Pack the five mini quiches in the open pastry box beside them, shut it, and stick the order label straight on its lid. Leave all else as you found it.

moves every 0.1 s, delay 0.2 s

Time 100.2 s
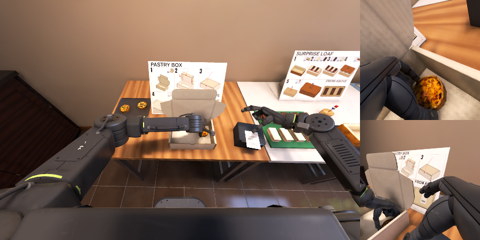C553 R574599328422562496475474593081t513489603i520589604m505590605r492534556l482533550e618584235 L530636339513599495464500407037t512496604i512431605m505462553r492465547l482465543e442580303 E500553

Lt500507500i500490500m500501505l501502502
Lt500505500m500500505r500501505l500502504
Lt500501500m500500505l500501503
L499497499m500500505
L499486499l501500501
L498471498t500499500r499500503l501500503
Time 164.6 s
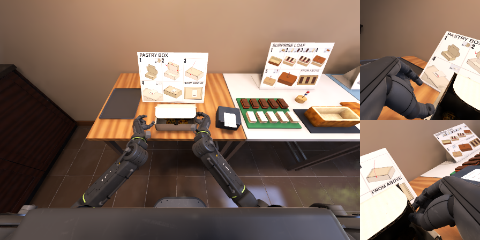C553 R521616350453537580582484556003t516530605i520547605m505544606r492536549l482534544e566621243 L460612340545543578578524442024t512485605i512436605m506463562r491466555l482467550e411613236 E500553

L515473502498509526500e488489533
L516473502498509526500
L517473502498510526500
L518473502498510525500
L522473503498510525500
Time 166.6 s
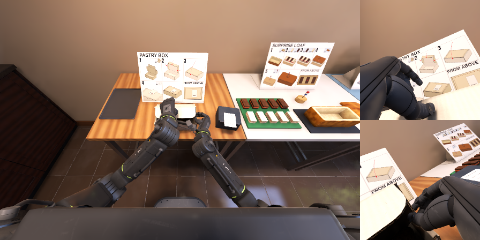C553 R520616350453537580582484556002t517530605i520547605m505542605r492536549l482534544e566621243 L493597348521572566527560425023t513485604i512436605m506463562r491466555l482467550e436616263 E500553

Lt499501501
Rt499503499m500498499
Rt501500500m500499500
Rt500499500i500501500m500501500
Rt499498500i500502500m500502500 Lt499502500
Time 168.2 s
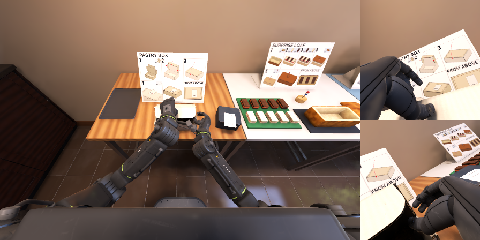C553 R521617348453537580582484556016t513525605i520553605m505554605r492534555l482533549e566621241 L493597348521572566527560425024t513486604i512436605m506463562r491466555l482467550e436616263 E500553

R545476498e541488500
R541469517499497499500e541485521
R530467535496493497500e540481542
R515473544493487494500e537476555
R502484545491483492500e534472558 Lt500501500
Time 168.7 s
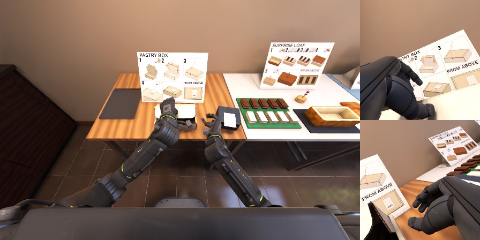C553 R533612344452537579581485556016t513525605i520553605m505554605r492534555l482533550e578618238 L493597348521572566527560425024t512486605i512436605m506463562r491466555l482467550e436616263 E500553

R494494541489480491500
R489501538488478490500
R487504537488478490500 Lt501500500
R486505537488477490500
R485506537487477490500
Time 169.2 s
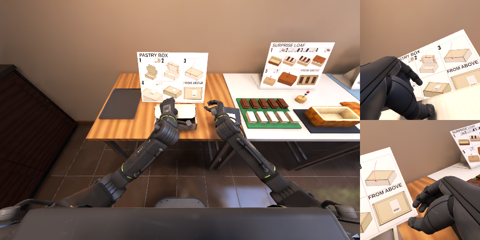C553 R534607360441550564567485573016t513525605i520553605m505554605r492534555l482533550e590608258 L493597348521572566527560425024t512486605i512436605m506463562r491466555l482467550e436616263 E500553

R485506537487477489500
R485506536487477489500
R485506536488478489500
R483507537488478490500 L499499498
R479509537488478490500 L498499496500499500500t501500500
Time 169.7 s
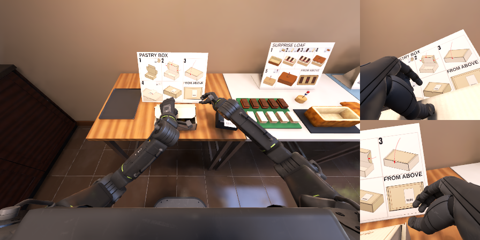C553 R528610373435567535540491591016t513525605i520553605m505554605r492534555l482533550e593595277 L493597348521572566527560425024t512486605i512436605m506463562r491466555l482467550e435616262 E500553

R469514534489479491500 L497499493
R456520527491483492500 L497501492
R447527517494488494500 L497502490
R445532508 L498503490
R454532500 L499505493
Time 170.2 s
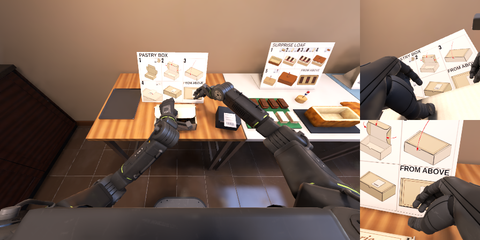C553 R520615385437578506514503599016t513525605i520553605m505554605r492534555l482533550e583583294 L493597346521573566528560425024t513485605i512436605m506463562r491466555l482467550e435617261 E500553

R467528493e474508504 L500509498
R480520491 L500513503t499502500
R490511492 L500516507
L500518507
L500518505
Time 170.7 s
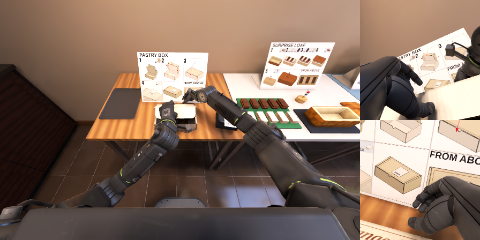C553 R505625387440580501508505600016t513525605i520553605m505554605r492534555l482533550e569585299 L493599345521572566528560425022t514484604i512436605m506463562r491466555l482467550e435617259 E500553

L500520502t499503500
Rt499497500 L500520500
L499520501501500500500
Rt499496500 L499519503502500500500
Rt499495500 L499519502505500500500t499501500e495501493
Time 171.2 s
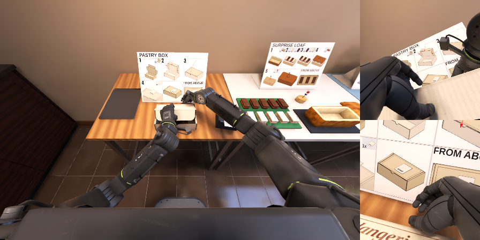C553 R503627386440580501508505600014t513528604i520553605m505554605r492534555l482533550e569585299 L492606347521573566528560425024t513486604i512436605m506463562r491466555l482467550e434618257 E500553

Rt499494501 L499520500509500500500e494502489
Rt499493501 L500520497512500500500t499499500e494503486
Rt498493501 L500520495514500501500
Rt498492501 L500516495513500501500t499498500
L500511496t499497501
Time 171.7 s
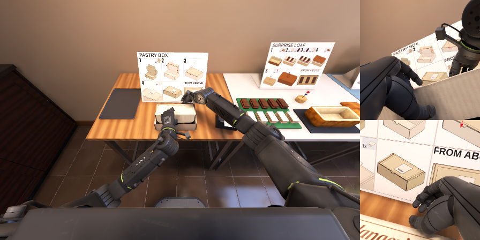C553 R503627386440580501508505600014t513528604i520553605m505554605r492534555l482533550e569585299 L492613347521568570528565429026t513488604i512436605m506463562r491466555l482467550e432619253 E500553

L500505498
Rt498491501 Lt499497501
Rt498491502 Lt499497500
Lt499497500
Rt498491502
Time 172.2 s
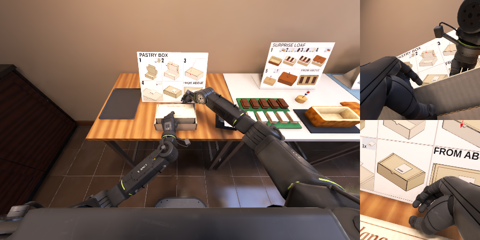C553 R503627386440580501508505600014t513527604i520553605m505554605r492534555l482533550e569585299 L492617346520560577527572436025t513487605i512436605m506463562r491466555l482467550e432619249 E500553

R501499500t499486500i500505500m500505500 L499497497501501500500t499504500i500494500
R503495505t499485500 L499491490500503501500t499506500
R510486507t499485499 L498484487500507502500t499507500
R519474505 L498476488500514504500t500505499i500498500
R530465498502501499500t500499500 L499472492500520505500t501502499
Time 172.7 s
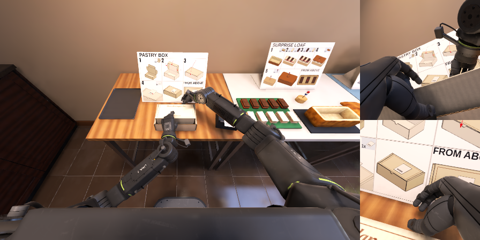C553 R504627386440580500508506600025t512520605i520557605m505557605r492534555l482533550e569585299 L492616345521560577527572436029t512489605i512432605m506463562r491466555l482467550e431619249 E500553

R538461487504503498500t501507500 L499471496500524506500t501500500
R543462473507505495500t501509500 L501475499500525506500
R545467459510507493500t501507500 L501480503500526507500e453468533
R546471449513508491500 L502486505500526507500e456464535
R546474444514509491500 L503491508500526507500
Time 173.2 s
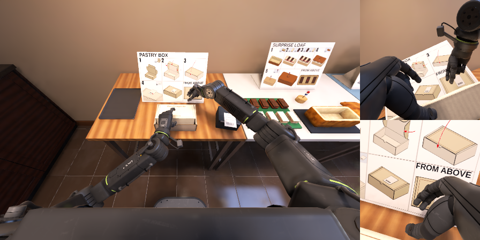C553 R514616385442581505511502599030t512516604i520558605m505559605r492534555l482533550e580582297 L492607342534562570507573432034t512493604i512430605m506463562r491466555l482467550e418614253 E500553

R546476442515510490500 L503494510500526507500
R545478442516510489500 L503495512499526507500
R543483444517510488500e544494451 L503496513499526507500
R539489448518509487500 L503496513499526507500
R534495453519509486500 L503496513499526506500
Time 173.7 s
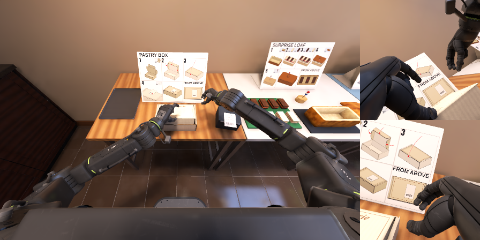C553 R532606367454585526522482596026t513520604i520558605m505559605r492534555l482533550e602583280 L495604345549566556477572435034t512492605i512430605m506463562r491466555l482467550e403601266 E500553

R529500457519508485500 L503496513499526506500
R525504462519508484500 L503497513499526506500
R522507465519508484500 L502498514499526507500
R521509467519507483500 L501503511499522507500
R520511469520507483500 L499512506499517506500
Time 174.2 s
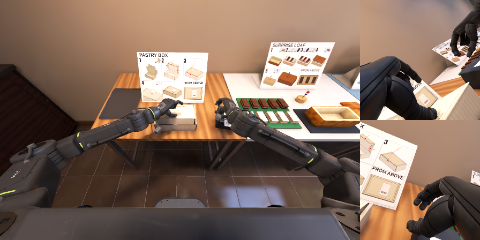C553 R546604350474582551527455585026t513520604i520558605m505559605r492534555l482533550e613582263 L497603349560571537451569447034t512492605i512430605m506463562r491466555l482467550e397581281 E500553

R518513470520507483500e504507475 L499521499499511504500
R517514470520507483500 L499526494
R517514471520507483500 L499527492
R518514472520507483500e497513475 L500527493
R517514473518507484500e495516473 L500525495
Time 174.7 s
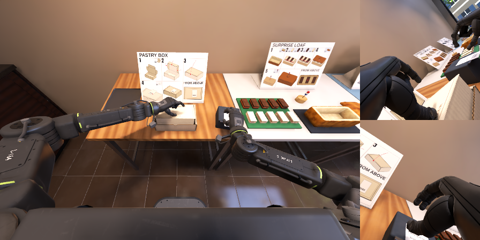C553 R554607340496570572522431569026t513520604i520558605m505559605r492534555l482533550e616584253 L497608351561576523436565459032t512491605i512430605m506463562r491466555l482467550e398568290 E500553

R515513476516506486500e493517473 L500523496
R511510481513504489500e494514478 L500518497t501503500
R507506488508503493500e495510485 Lt501504500
L500506498
Lt501505500
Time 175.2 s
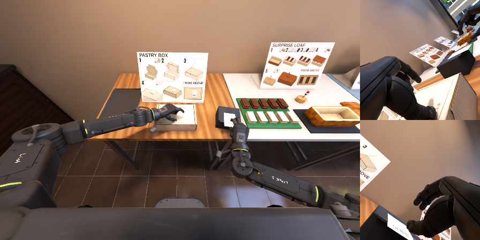C553 R561612331514551585511414549026t513520604i520558605m505559605r492534555l482533550e615589243 L497617349561576522435564459031t512490605i512430605m506463562r491466555l482467550e400574289 E500553

Lt501507500
R500500499
Lt502509500
hold
Lt502510500
Lt502511500
Lt502512500
hold
R499500500 Lt502513499
hold
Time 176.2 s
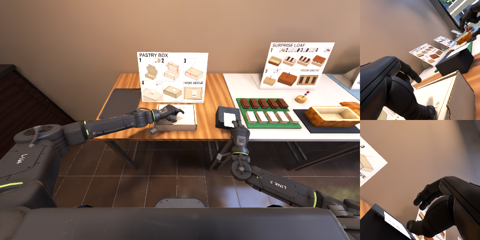C553 R562612330517547587509412546026t513520604i520558605m505559605r492534555l482533550e614590241 L497618349561576522435564459030t512489604i512430605m506463562r491466555l482467550e400575289 E500553

Lt503514499
R499499499 Lt503514500
Lt503514500
Lt503514500
R500501500t500502500i500498500m500497500 L500500499t503515499
R499510503t500504500i500496500m500495500e494509498 L500489498
R499520507500501500500t500505500i500496500m500495500e487518495 L498477499500501500500t504515499
R500525512t500505500i500496500m500495500e482523494 L490470511t503511499
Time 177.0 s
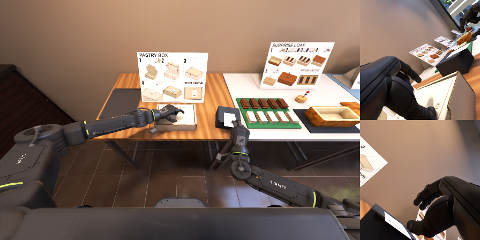C553 R562612330517547587509412546026t513520604i520558605m505558605r492534555l482533550e614591241 L497618349561576522435564459031t512490604i512430605m506463562r491466555l482467550e400575289 E500553

R502522517t500504500i500496500m500495500e480523495 L481469525t500499500
R503516520500501500500t500504500i500496500m500495500 L472475539t497491501
R504510521t500504500i500495500m500495500 L468483547t497490501
R503505516t500504500i500495500m500495500 L470489543
Rt500505500i500495500m500495500 L477494534t499496500
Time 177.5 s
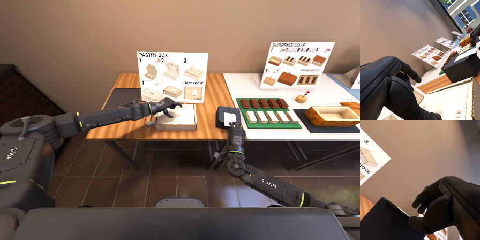C553 R562620335518547586510412546012t513527605i520552605m505550605r492534555l482533550e608597240 L493609354561576521435564460041t515500604i512430605m506463562r491466555l482467550e398566291 E500553

Rt500505500i500495500m500495500 L485496521t500498500
Rt500505500i500495500m500496500
Rt500502499i500499499m500499499
R501498500t500506497i499498498m500496497r500500499
R500491500t501510496i499496498m500494496r500500497l501500498
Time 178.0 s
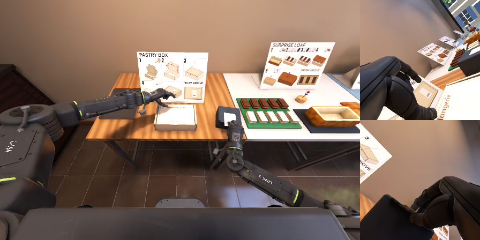C553 R563621339518547586510412546000t513532605i520545606m505545606r492534555l482533550e607599241 L485607367561576521435564460033t513492604i512430605m506463562r491466555l482467550e401561295 E500553

R500480499t501511496i499495498m499493496
R500468498t501509497
R498459498r500500498l500500498
R491454500i499495498m500495498r500500498
R480454504501498500500r500500498l500500498e499498514
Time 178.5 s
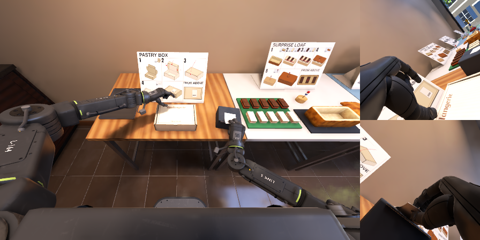C553 R563617339518547586510412546000t513535604i520544605m505543605r492534553l482533548e608597241 L485607367561576521435564460033t513492604i512430605m506463562r491466555l482467550e401561295 E500553

R462467508501496500500t500505499i499497499m500497499r500500498l500501498e484513520
R445481512501494500500r500500498e469525525
R433494514500493500500t500505498r500501498l500501498e456534528
R427500515500493500500t500506497i499496498m500496498e449535530
R424503515500492500500t501507497i499495498r500501499e446531531
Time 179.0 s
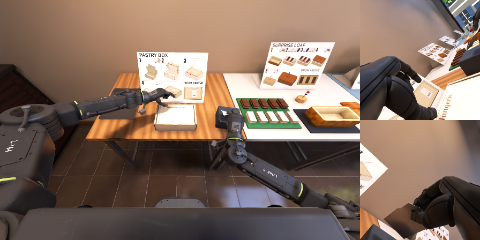C553 R554603341516547587509412546000t513535604i520545605m505543605r492534550l482534545e606599246 L485607367561576521435564460033t513492604i512430605m506463562r491466555l482467550e401561295 E500553

R423504515500492500500t501509497i499495498m500495497r500501499e444527531
R423504516500492500500l500500499e443522530
R423505516500492500500e443517529
R425505516500492500500r499501499e443512528
R428505514500492500500e446508526
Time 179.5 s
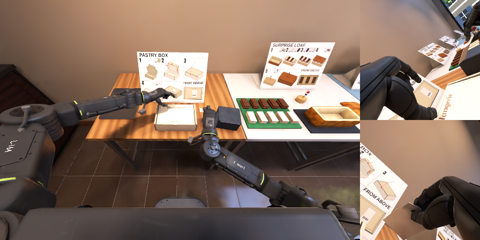C553 R527604347509547588505412547000t513535604i520544605m505543605r492535548l482535543e586611256 L485607367561576522435564460033t513492604i512430605m506463562r491466555l482467550e401561295 E500553

R440503511500493500500
R454502508
R472501505500496500500
hold
Rt500505499i499496499m500497499
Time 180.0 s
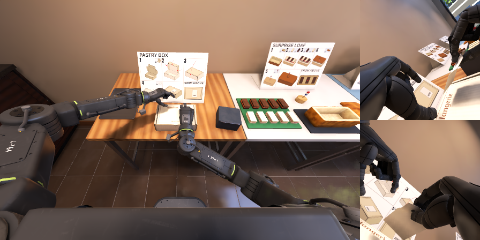C553 R502606352501547588500412547000t513535604i520544605m505543605r491536547l481535543e567614265 L485607367561576522435564460033t513492604i512430605m506463562r491466555l482467550e402561295 E500553

hold
R500500499t500505498
hold
R500500499
R499503503500497496500
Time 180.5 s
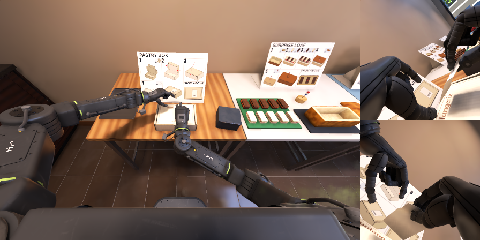C553 R498606353499547588499412547000t513534604i520544605m505543605r491536547l481535543e565614266 L485607367561576522435564460033t513492604i512430605m506463562r491466555l482467550e401561295 E500553

R498507506500494492500
R498512508500492490500
R499516507500493491500 L503500500
R500518502 L512502502500501500500
R500517497 L524505505
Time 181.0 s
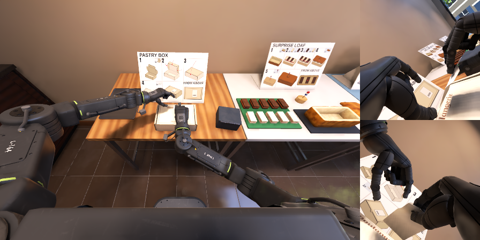C553 R497608355498547588492412547000t513534604i520544605m505543605r491536547l481535543e566613268 L485607367561576522435564460033t513492604i512430605m506463562r491466555l482467550e402561295 E500553

R500517493 L539509509
R501516491 L550513512500501500500
R501516491 L546518510
R501515492 L535521507
L520523503
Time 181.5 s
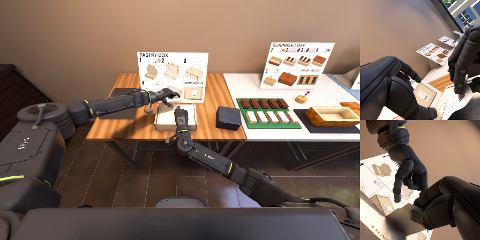C553 R497614354497547588486413547000t513534604i520544605m505543605r491536547l481535543e567614267 L494609370562576521434564460033t513492604i512430605m506463562r491466555l482467550e409564299 E500553

R500505496 L509521500
L503515495
L501508490501500500500
R500500499 L501504486
L501503486
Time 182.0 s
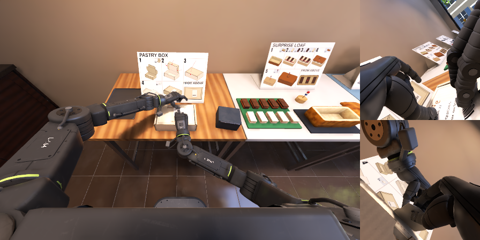C553 R497618353497547588486413547000t513534604i520544605m505543605r491536547l481535543e567614265 L503617371562576520434564461032t513491604i512430605m506463562r491466555l482467550e418570302 E500553

L501502492t501505501
L500501499t501507501
L501501502t501508501
L501501502t501510500
Lt500510500
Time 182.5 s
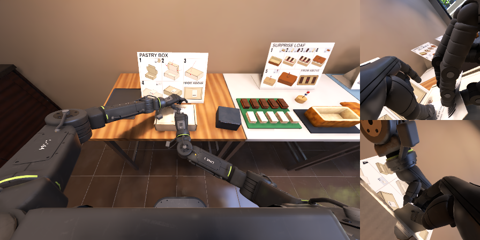C553 R497618353497547588486413547000t513534604i520544605m505543605r491536547l481535543e567614265 L503618368562576521434564461028t512487604i512430605m506463562r491466555l482467550e416571300 E500553

Lt499511500
Lt499511499
Lt498512499
R501499500499499500500t500504499i499498499m500498499
R501499500495497499500t500501500i500499500m500499500 Lt498512500
R501499501490495498500t500499500i500501500m500501500e510495507 Lt498513500
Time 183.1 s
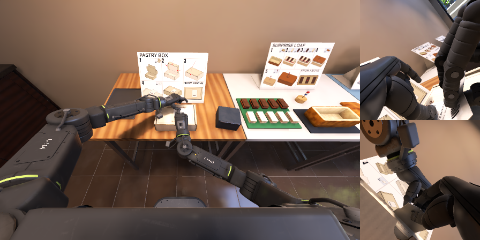C553 R496618353497547588486413547000t513534604i520544605m505543605r491536547l481535543e567614265 L503618369562576521434564461030t514489604i512430605m506463562r491466555l482467550e416571301 E500553

R501499502484493497500t500498500i500501500 Lt498513499
R500499503480491496500t500498500i500502500m500502500 Lt498514499
R500499503478490496500t499497500i500503500m500503500
R499498503477489496500t499493500i500506500m500508500r500499501l500500501 Lt498514499
R499498502477488496500t499492500i500506500m500508500r500500503l501498502
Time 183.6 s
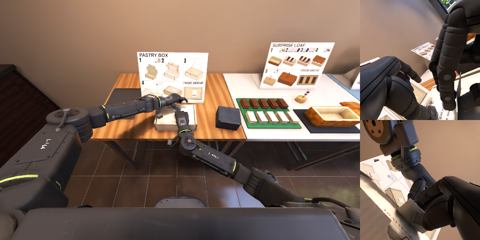C553 R497619353493561579480422559000t513532604i520546605m505544605r491536547l481535543e570613268 L503617369562576521434564461031t513490604i512430605m506463562r491466555l482467550e416571301 E500553

R499498503476488496500t499492500r500498505l500499503 Lt497515499
R499499503476488496500t499494500r500499503l501498504
R499499503476489496500t499495500r500498503l500500505
R499499503476489496500r500499503e511469532
R499499502477490497500t499498501 Lt498514498
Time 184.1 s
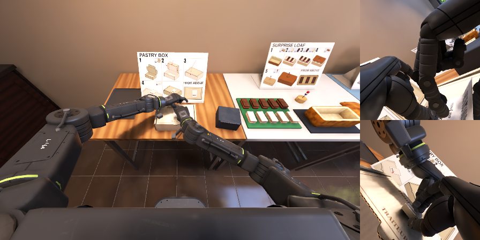C553 R496619354487582556466444575017t513523604i520552605m505553605r491534551l482533547e576606276 L503617369562576521434564461032t513490604i512430605m506463562r491466555l482467550e416571301 E500553

R500499498482492497500t499500501 Lt498513498
R500499493488495498500r500500502
R500499487493497499500t499502500
R500499484498498500500t499502500 Lt497511499
R500497480502499501500t501502500 Lt497510499
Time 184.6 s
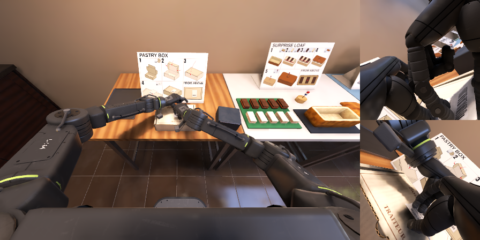C553 R496620353486593533456464582018t512522605i520552605m505553605r491533555l482533550e579597285 L503618369562576520434564461032t513491603i512430605m506463562r491466555l482467550e416571301 E500553

R501496479506500502500t501503500 Lt497509499
R500496483506500502500
R500498489504500502500 L499502500t498510499
hold
hold
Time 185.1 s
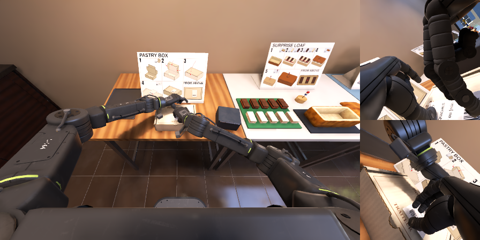C553 R496618346484592536455461580015t512526605i520552605m505553605r491533556l482533550e581599282 L503618369562576521434564461032t513491603i512430605m506463562r491466555l482467550e416571301 E500553

Lt497511499
R500499499
R501498498t500498500i500503500m500503500 L499502498
R507489494t500492500i500508500m500508500 L499502491
R516480489501500501500t500487500i500513500m500513500 L498502483
R530472483502500505500t500483500i500517500m500516500e535487487 L499502475
R544469479504500511500t500484500i500516500m500516500e551484473 L499503471
